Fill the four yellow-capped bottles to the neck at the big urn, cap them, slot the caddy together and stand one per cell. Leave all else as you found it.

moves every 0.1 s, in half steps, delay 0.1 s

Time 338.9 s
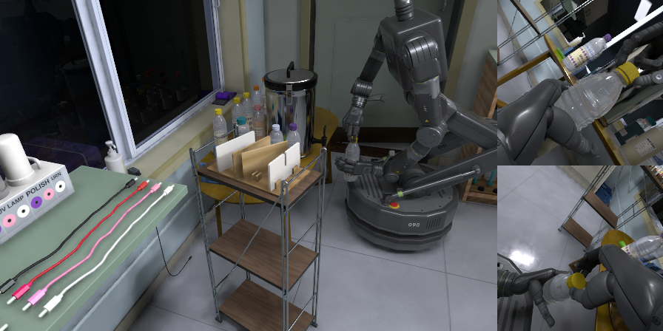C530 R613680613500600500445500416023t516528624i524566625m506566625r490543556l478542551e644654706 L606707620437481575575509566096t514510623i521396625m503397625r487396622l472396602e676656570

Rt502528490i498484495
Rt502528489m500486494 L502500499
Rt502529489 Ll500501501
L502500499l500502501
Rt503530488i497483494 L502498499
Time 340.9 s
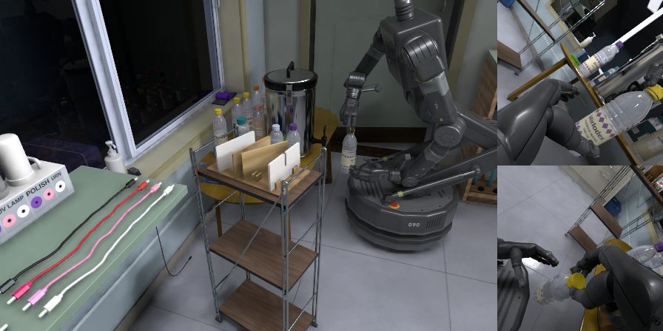C530 R610670621500600500463499407022t515528624i523565625m506566625r490543556l478542551e635647715 L620710605434493575575503566096t515510623i521396625m503397625r487396622l472399604e688650558

R479428559502458499500 L510500490496498493500
R478426557500460500500
R478424552499460498500
R481416546499464498500
R484406538502470499500
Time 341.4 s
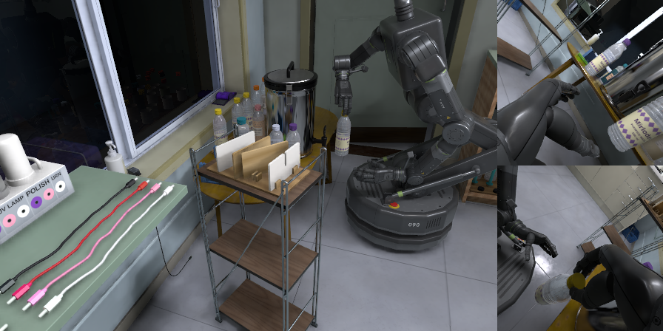C530 R605653634499600500496500400022t515528624i523565625m506566625r490543556l478542551e623632728 L622711602433500574574501567096t515510623i521396625m503397625r487396622l472399604e692647555

R489396526502478499500
R491386518502486499500
R494380510499492498500
R496376505500494500500
R497374504502496499500
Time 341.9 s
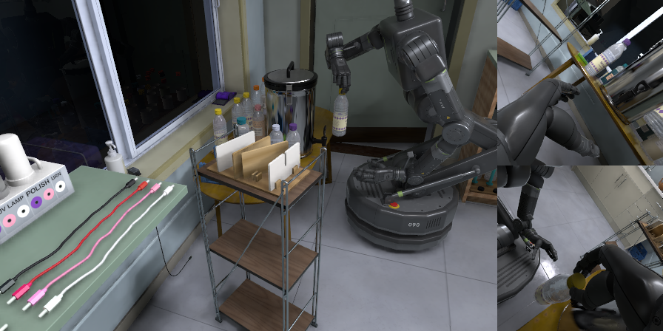C530 R602629641499600500514500401022t515528624i523565625m506566625r490543556l478542551e610618730 L622711602432500574574501568096t515510623i521396625m503397625r487396622l472399604e692647556

R497372504502496499500
R497372504499496498500
R496372502499496498500
R496372502500496500500
R496372502502496499500t502532487
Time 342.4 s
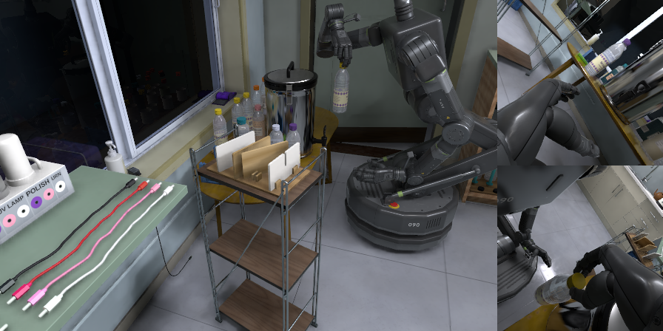C530 R601599642500600500518500402022t515528624i523565625m506566625r490543556l478542551e597600724 L622711602432500574574501568096t515510623i521396625m503397625r487396622l472399604e692647556

R497376504500496500500
R499384503500496500500
R499400503500496500500
R499416503e493432488
R498442501e502448499
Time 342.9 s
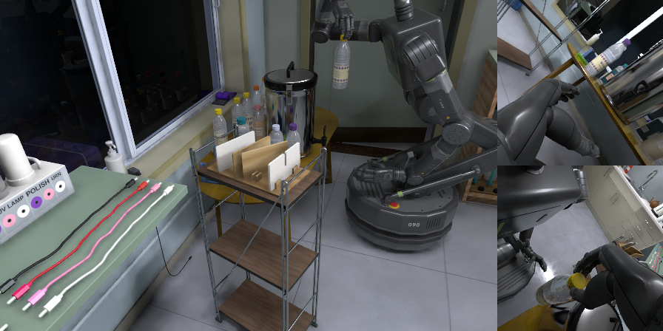C530 R600571643500600500521500402022t514528624i523565625m506566625r490543556l478542551e590579718 L622711602432500574574501568096t515510623i521396625m503397625r487396622l472399604e692647556

R500468500e503472505
Re502490504
hold
hold
hold
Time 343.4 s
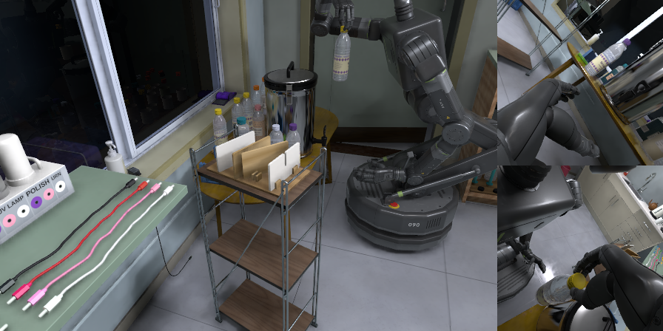C530 R600564643500600500522500402022t514528624i523565625m506566625r490543556l478542551e590572718 L622711602432500574574501568096t515510623i521396625m503397625r487396622l472399604e692647556

hold
R504496500
hold
R504496498
R502496499t505531487
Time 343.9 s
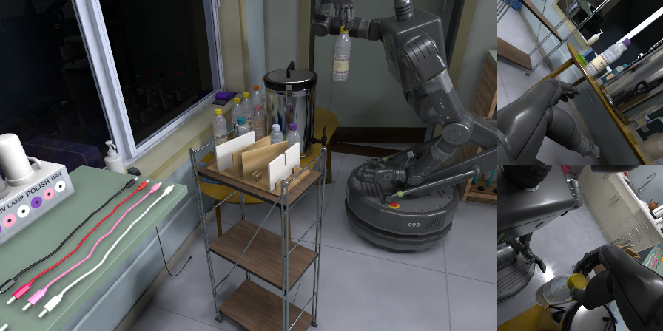C530 R600565643500600500522500402022t514528624i523565625m506566625r490543556l478542551e590572718 L622711602432500574574501568096t515510623i521396625m503397625r487396622l472399604e692647556

hold
hold
hold
hold
hold
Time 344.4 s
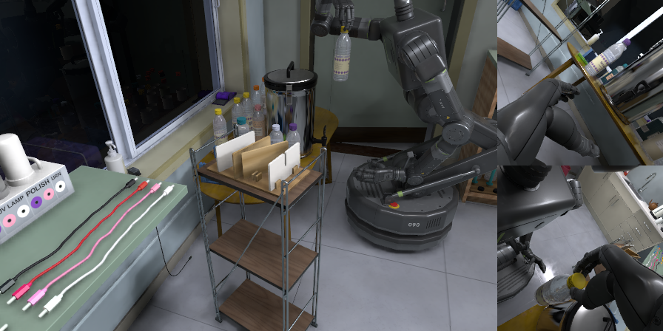C530 R600565643500600500521500402022t515528624i523565625m506566625r490543556l478542551e590572718 L622711602432500574574501568096t515510623i521396625m503397625r487396622l472399604e692647556

hold
hold
hold
B500500501
B502501505
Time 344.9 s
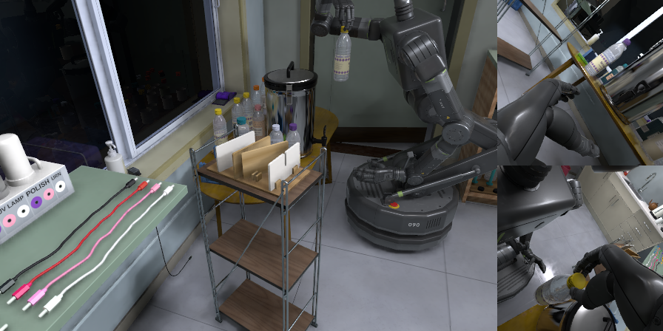C530 R600565643500600500521500402022t515528624i523565625m506566625r490543556l478542551e590572718 L622711602432500574574501568096t515510623i521396625m503397625r487396622l472399604e692647556

B503503509
B503502508
hold
B501500502
B501501503
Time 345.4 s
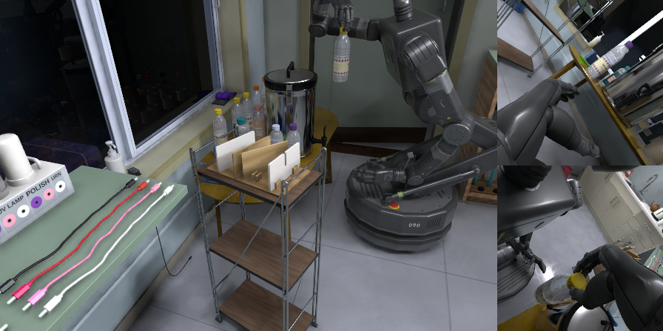C530 R598565640500600500523500403022t515528624i523565625m506566625r490543556l478542551e587572716 L622711600431500572572500569096t515510623i521396625m503397625r487396622l472399604e692647555

B501501504
B502502505
B503502507
B503502509
B503502510
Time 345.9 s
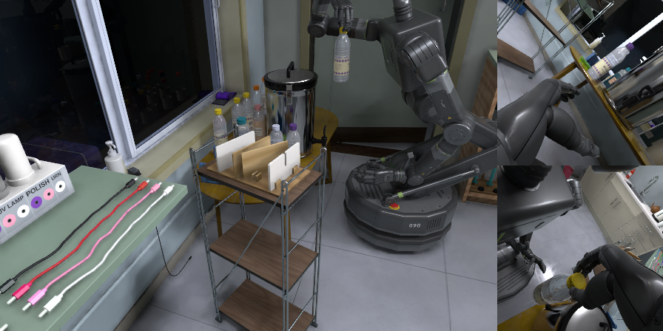C530 R598565639500600500525500403022t515528624i523565625m506566625r490543556l478542551e584572713 L621711599430500571571501570096t515510623i521396625m503397625r487396622l472399604e693647555

B504503511
B504503511
B504503512
B505504514
B506504515
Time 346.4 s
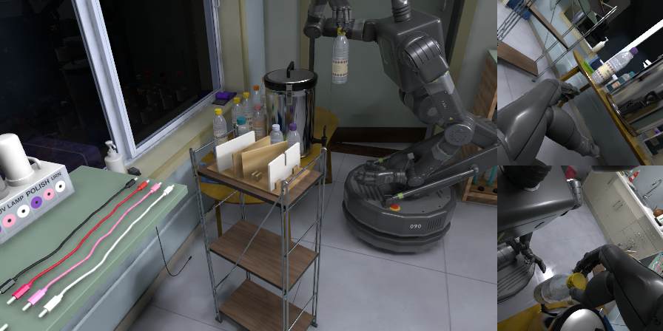C530 R595565635500600500528500404022t515528624i523565625m506566625r490543556l478542551e579572708 L620711595427500569569501573096t515510623i521396625m503397625r487396622l472399604e693647554

B506504515
B505504516
B505504517
B506504518
B506505517
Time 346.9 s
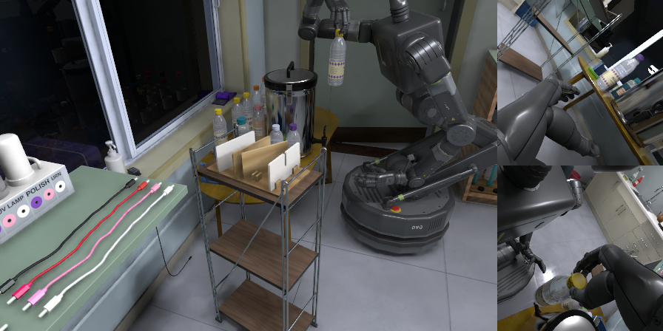C530 R591565627500600500535500406022t515528624i523565625m506566625r490543556l478542551e571572700 L619711590423500564564501577096t515510623i521396625m503397625r487396622l472399604e694647553

B507505518
B507505518
B506504518
B506504518
B506505518
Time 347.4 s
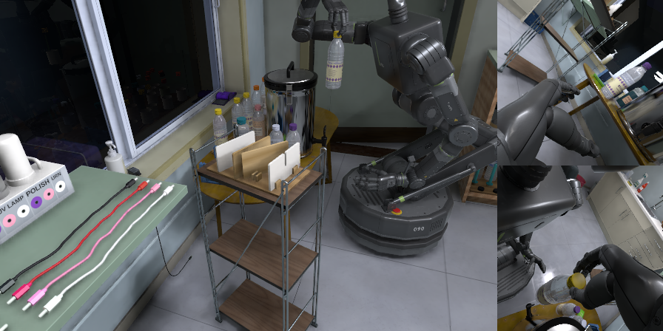C530 R587565619500600500541500409022t515528624i523565625m506566625r490543556l478542551e562572691 L617711583419500559559501581096t515510623i521396625m503397625r487396622l472399604e695647552

B506505518
Rt503531488i497482494 B506505517
B506504517
B506504516
B506504516
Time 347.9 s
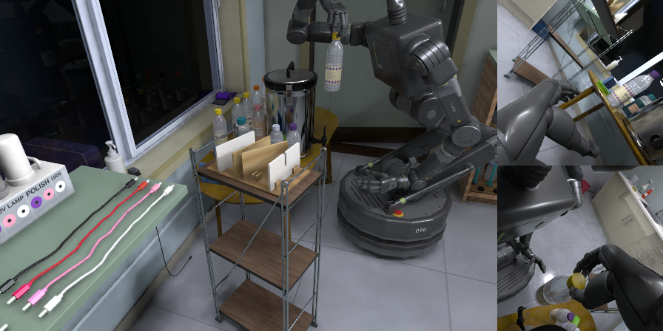C530 R584565611500600500547500412022t515528624i523565625m506566625r490543556l478542551e555572680 L617711577415500553553501585096t515510623i521396625m503397625r487396622l472399604e696647551

B505504515
B505503514
B505503513
B504503512
B504503511
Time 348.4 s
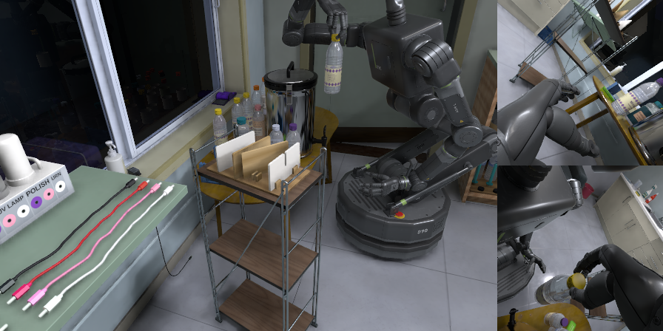C530 R582565604500600500551500414023t515528624i523565625m506566625r490543556l478542551e549572672 L616711572413500548548501587096t515510623i521396625m503397625r487396622l472399604e697647550

B503503510
B503502508
B503502507
B502502506
B501501505
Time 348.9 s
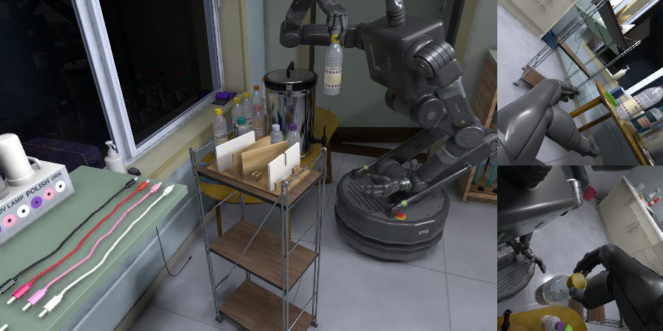C530 R581565599500600500554500416023t515528624i523565625m506566625r490543556l478542551e545572666 L616711569411500545545501589096t515510623i521396625m503397625r487396622l472399604e698647550

B501501504
hold
hold
B500499501
Rt502531487 B500499504
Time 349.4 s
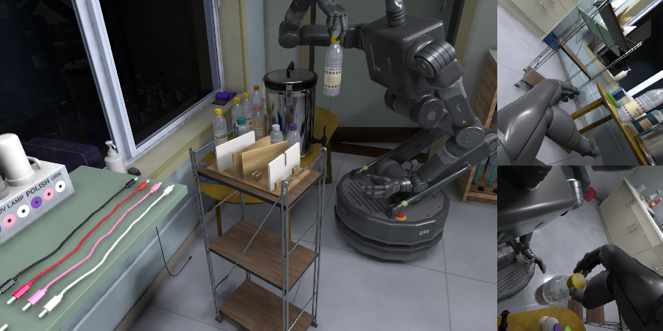C530 R581565598500600500555500417023t515528624i523565625m506566625r490543556l478542551e544572664 L616711567410500544544501590096t515510623i521396625m503397625r487396622l472399604e698647550

B499498506
B498498508
B498498510
B498498512
B498497513
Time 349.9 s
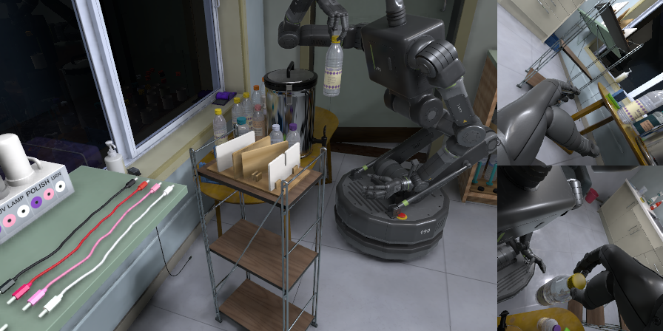C530 R582565597500600500557500418022t514528624i523565625m506566625r490543556l478542551e543572662 L618711567409500542542501591096t515510623i521396625m503397625r487396622l472399604e700647551

B498496515
B498496516
B497496517
B497496517
B497496518
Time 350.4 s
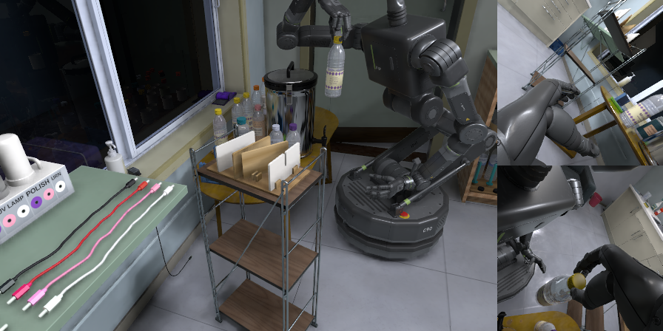C530 R583565595500600500561500421022t514528624i523565625m506566625r490543556l478542551e541572658 L620711567407500538538501593096t515510623i521396625m503397625r487396622l472399604e704647556

B497496517
B497496517
B498496516
B498496515
B498497514
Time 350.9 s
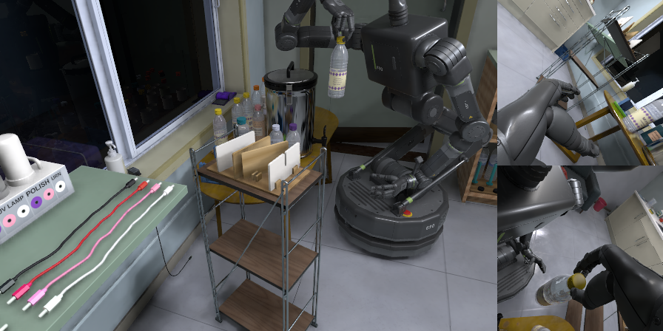C530 R585565592500600500567500426022t514528624i523565625m506566625r490543556l478542551e539572652 L625711567405500531531501595096t515510623i521396625m503397625r487396622l472399604e708647561

B498497513
Rt505532488 B498498511
B498498509
B499499506
B499499504
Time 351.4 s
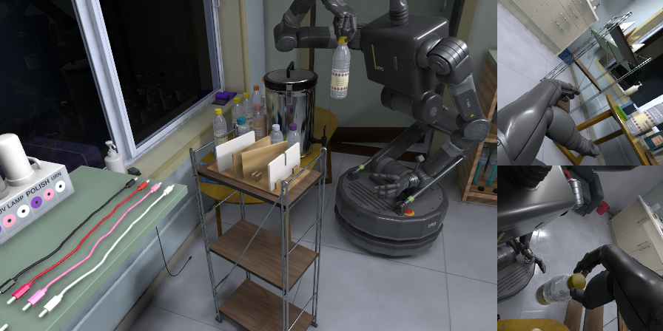C530 R586565590500600500570500428022t514528624i523565625m506566625r490543556l478542551e538572648 L627711567404500527527501596096t515510623i521396625m503397625r487396622l472399604e711647565

B500499502
B499498508
B497495522
B494491537
B493490541
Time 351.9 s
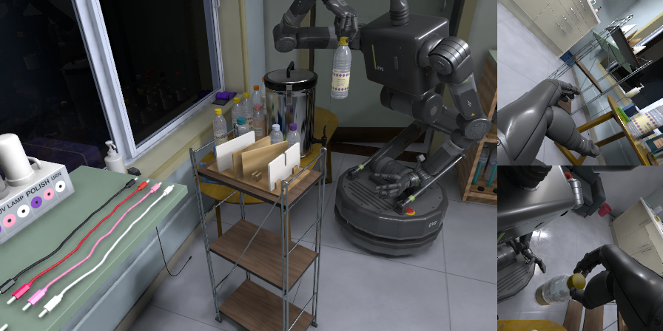C530 R587565589500600500572500430023t515528624i523565625m506566625r490543556l478542551e537572645 L628711567403500525525501597096t515510623i521396625m503397625r487396622l472399604e713647567

B495493532
B498497514
hold
hold
hold
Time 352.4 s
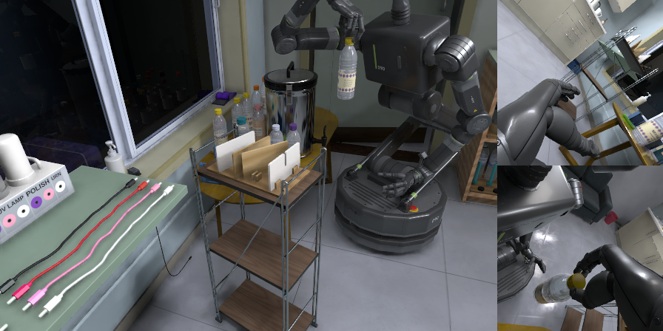C530 R591565586500600500578500438023t515528624i523565625m506566625r490543556l478542551e536572637 L634711568401500515515501599096t515510623i521396625m503397625r487396622l472399604e717647576

hold
hold
hold
hold
R476496501500508500500
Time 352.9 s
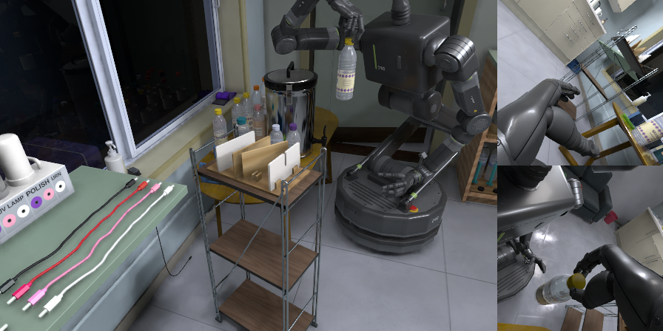C530 R591565585500600500578500438023t515528624i523565625m506566625r490543556l478542551e536572637 L634711567401500515515501599096t515510623i521396625m503397625r487396622l472399604e717647575

R449496502500518500500
R420498502500526500500e489502560
R406498502500530500500e489496574
R393500503499534503500e492496574
R386498504499538503500e495502564
